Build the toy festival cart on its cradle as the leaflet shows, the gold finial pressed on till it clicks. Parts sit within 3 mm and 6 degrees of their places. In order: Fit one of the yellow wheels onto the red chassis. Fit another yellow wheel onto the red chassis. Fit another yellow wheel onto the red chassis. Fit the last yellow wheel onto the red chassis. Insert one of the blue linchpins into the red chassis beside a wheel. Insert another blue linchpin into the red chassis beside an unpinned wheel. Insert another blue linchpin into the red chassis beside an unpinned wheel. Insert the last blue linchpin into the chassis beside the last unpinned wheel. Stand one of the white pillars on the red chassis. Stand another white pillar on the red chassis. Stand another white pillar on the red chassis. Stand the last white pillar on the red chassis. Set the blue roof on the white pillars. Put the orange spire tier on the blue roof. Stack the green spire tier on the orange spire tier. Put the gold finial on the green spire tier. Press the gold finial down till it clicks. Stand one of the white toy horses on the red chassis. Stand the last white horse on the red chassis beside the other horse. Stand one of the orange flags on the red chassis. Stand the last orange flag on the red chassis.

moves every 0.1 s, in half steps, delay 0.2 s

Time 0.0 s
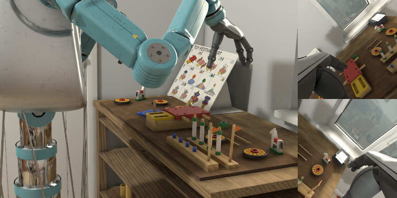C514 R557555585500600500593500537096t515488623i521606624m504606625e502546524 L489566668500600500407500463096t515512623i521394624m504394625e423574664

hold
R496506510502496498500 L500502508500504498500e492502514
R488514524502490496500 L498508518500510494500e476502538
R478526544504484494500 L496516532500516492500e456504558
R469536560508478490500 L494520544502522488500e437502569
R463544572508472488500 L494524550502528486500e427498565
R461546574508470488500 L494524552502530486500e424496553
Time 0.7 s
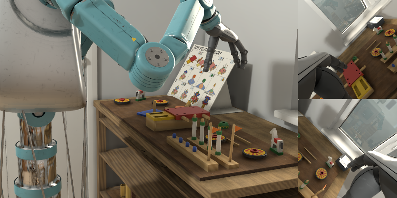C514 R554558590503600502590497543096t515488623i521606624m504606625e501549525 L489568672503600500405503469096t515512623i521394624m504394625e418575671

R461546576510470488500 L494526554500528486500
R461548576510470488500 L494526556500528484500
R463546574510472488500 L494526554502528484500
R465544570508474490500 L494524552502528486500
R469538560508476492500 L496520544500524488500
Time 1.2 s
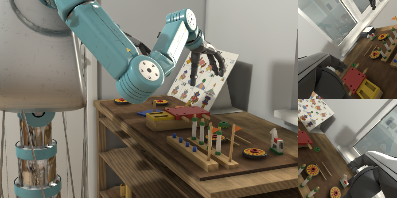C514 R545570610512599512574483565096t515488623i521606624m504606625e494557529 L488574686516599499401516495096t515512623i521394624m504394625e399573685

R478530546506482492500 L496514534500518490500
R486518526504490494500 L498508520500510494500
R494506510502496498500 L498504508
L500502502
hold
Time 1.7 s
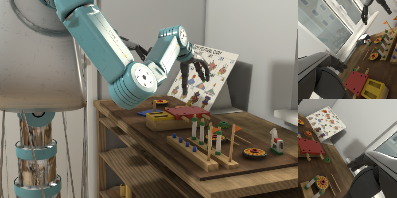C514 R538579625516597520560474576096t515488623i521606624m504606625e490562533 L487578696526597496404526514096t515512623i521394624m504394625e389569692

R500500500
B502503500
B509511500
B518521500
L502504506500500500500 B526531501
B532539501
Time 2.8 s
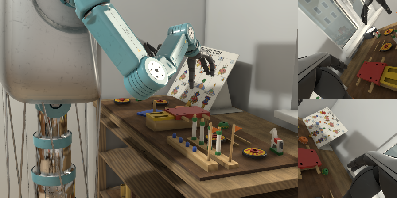C514 R546579653516597520559474576096t515488623i521606624m504606625e499562561 L496579725526597496404526513096t515512623i521394624m504394625e397569720

B527532500
B519523500
B511514500
hold
hold
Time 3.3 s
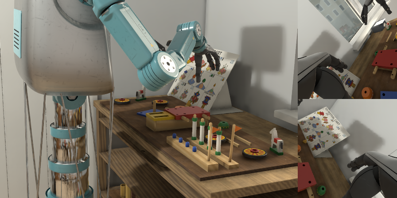C514 R554579679516597520559474576096t515488623i521606624m504606625e507562586 L504579750526597496404526513096t515512623i521394624m504394625e405569745

hold
hold
hold
hold
hold
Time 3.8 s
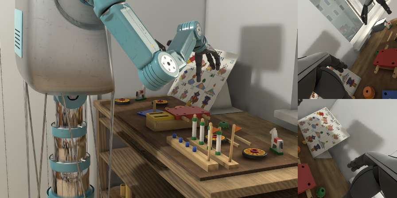C514 R554579680516597520559474576096t515488623i521606624m504606625e507562587 L504579751526597497404526513096t515512623i521394624m504394625e405569746

hold
R500508500e498510502 L500508500e492498516
R500524500e498528504 L500524500e484500534
R500542500e498544504 L500540500e482508544
R500552500e496552504 L502552500e482514542
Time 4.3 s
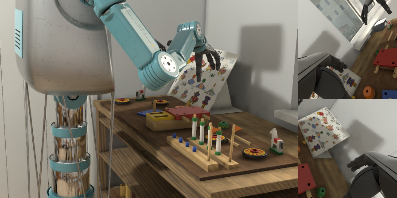C514 R555579680516597520559474576096t515488623i521606624m504606625e507562588 L504579751526597496404526513096t515512623i521394624m504394625e405569748

R500554500e496552504 L502554500e484516536
R500546500500500500500e498550504 L500546500e488518530
R500542500e500548504 L498542500e492518530
R500538500e502548504 L498538500e492514532
R500526500e506544504 L500528500e496510536
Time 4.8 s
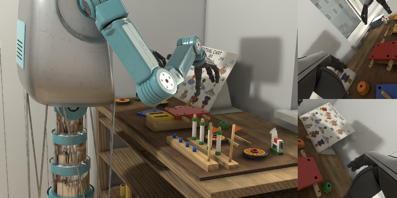C514 R555592680516597520559474576096t515488623i521606624m504606625e506575588 L504592751526597497404526513096t515512623i521394624m504394625e400573758

Re504526504 L500510500e498496532
Le498490518
hold
hold
hold
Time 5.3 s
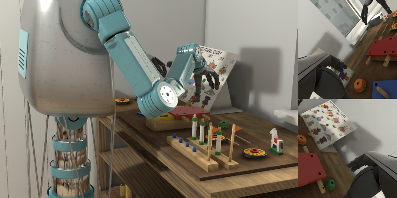C514 R555597680516597520559474576096t515488623i521606624m504606625e507584589 L504597751526597497404526513096t515512623i521394624m504394625e399574765

R502510492496494498500t500503501i500497501m500497500 L488512516502494504500t500497501i500503501m500503500
R504518482492486494500t500505501m500498500 L472522534504486508500t500495501m500502500
R506528472490480492500t500519504i500488503m500493501 L458532554506478510500t500481504i500512503m500507501
R506534466486474490500t500503501i500498501m500499500 L447540568508474514500t500497501i500502501m500501500
R508538462484472490500t500497500m500498500 L441546574508472516500t500503500m500501500
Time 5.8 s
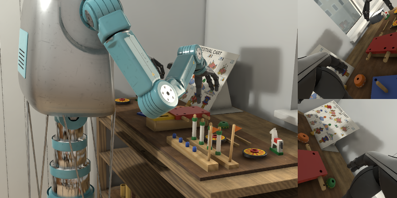C514 R555599678517597518555475580096t515490624i521604625m504604625e507583587 L501600755523597499403523509096t515510624i521396625m504396625e396573765

R508538462484470488500 L441546576508470516500
R508540460484470488500 L441546576508470516500
R508540458482470490500 L439546575508470516500
R508540460482470490500 L441546576508470516500
R508540460484470488500 L445544572508472516500
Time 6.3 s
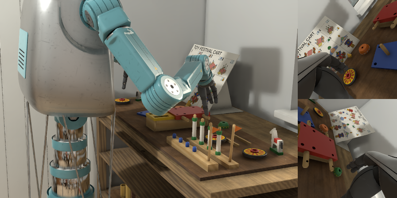C514 R557609668524597510531483594094t515492624i521601626m504602625e510577576 L485611774509599509402510485094t515507624i521399626m504398626e386570761

R508538460484472490500 L456536558508478512500
R508536462484474490500 L468524542506484510500
R506530470488478492500 L484512522504490506500
R504522480492484494500
R502512488 L500500500
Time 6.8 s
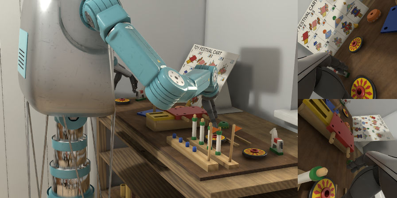C514 R560619657532595503504496600094t515492624i521601626m504602625e512570569 L472621791494599515407500464095t515508624i521399626m504398626e382570757

R502504496498498500500
R500500500
hold
hold
hold
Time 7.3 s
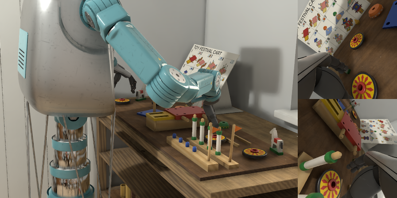C514 R561622654534594501496500600094t515492624i521601626m504602625e513569568 L471622792493598516408500462095t515508624i521399626m504398626e382571757

L500524500
L500546500
L500554500
L500548500500502500500
L500530500
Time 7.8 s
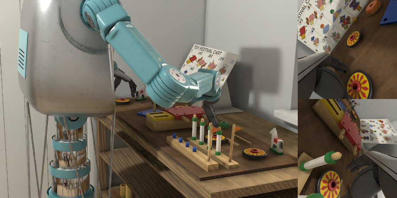C514 R561622654534594501496500600094t515492624i521601626m504602625e513569568 L471628792493598516408500462095t515508624i521399626m504398626e383572755

L500510500
hold
Lt500497500i500502500m500502500
Lt500492500i500507500m500508500
Lt500488500i500511500m500511500
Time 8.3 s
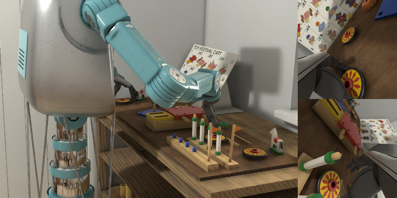C514 R560622654534594501496500600094t515492624i521601626m504602625e513569568 L471633792493598516407500463095t515508624i521399626m504398626e384574754

Lt500489500i500510500m500512500
Lt500489500i500510500m500512500
Lt500497500i500501500m500499500
Lt500489501i500504501m500500499
Lt500481501i500508501m500502500
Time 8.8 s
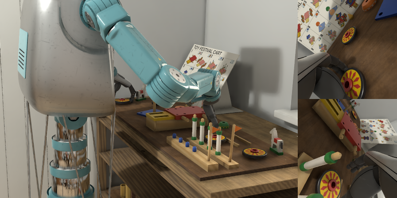C514 R561622654534594501496500600094t515492624i521601626m504602625e513569568 L471633792493599516407500463075t516499624i521409626m504409626e384574754

Lt500480500i500511501m500505500
Li499513501m500507500
Li499513500m500508499
hold
Lt501482499
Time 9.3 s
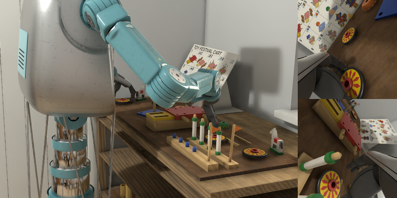C514 R560622654534594501496500600094t515492624i521601626m504602625e513569568 L471633792493599516407500463074t515496625i521407626m504407625e384574754

L500498500
L504482496496500498500
L512462492492500496500
L526454482482500494500
L540456472472500490500e518498520
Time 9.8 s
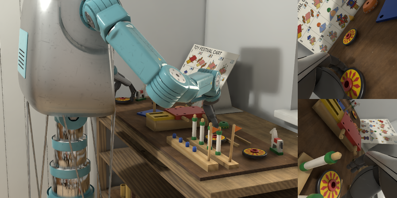C514 R560622654534594501496500600094t515492624i521601626m504602625e513569568 L472630791495599514407500463074t515497625i521408626m504408625e384574754

L546456468466500486500
L546456466464500486500
L546458466466500486500
L548464464466500486500
L550470462464500486500
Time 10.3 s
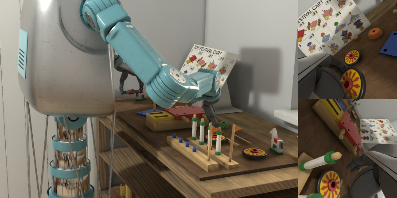C514 R560622654534594501496500600094t515492624i521601626m504602625e513569568 L483619782505599488407500463074t515497624i521408626m504408625e388573760

L550476462464500488500
L552484460466500486500
L556492460466500486500
L556498458466500486500
L558500458466500486500
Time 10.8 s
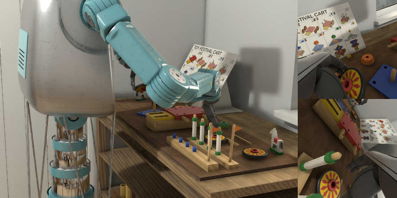C514 R561622654534594501496500600094t515492624i521601626m504602625e513569568 L496612772516590460407500463074t515497624i521408626m504408625e397576762

L556504456466498486500
L556508456466498486500
L556512456466500486500
L556516458466500486500
L556522456466500486500
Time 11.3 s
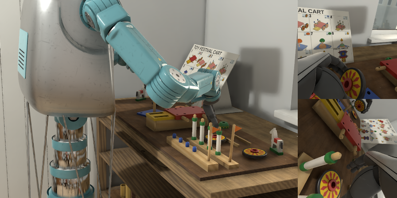C514 R560622654534594501496500600094t515492624i521601626m504602625e513569568 L513612759527569432407500462074t515497624i521408626m504408625e409583757

L554528458466500486500
L552534458466498486500
L552536460466498488500
L552538460468500488500
L548536462470500488500
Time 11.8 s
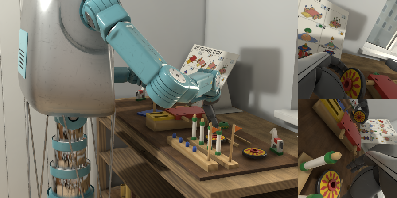C514 R560622654534594501496500600094t515492624i521601626m504602625e513569568 L528618747534540415407500462074t515497624i521408626m504408625e425590747

L538528464476498490500
L528518470484498494500
L514508482
hold
L500500500
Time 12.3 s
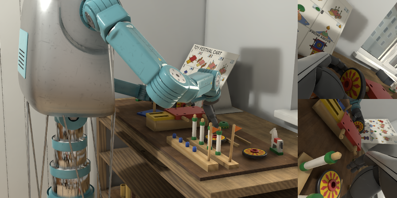C514 R561622654534594501496500600094t515492624i521601626m504602625e513569568 L538624738537518409407500462074t515497624i521408626m504408625e442590739

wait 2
L500500498
L500500494
L502500488
L506500484
L508500480
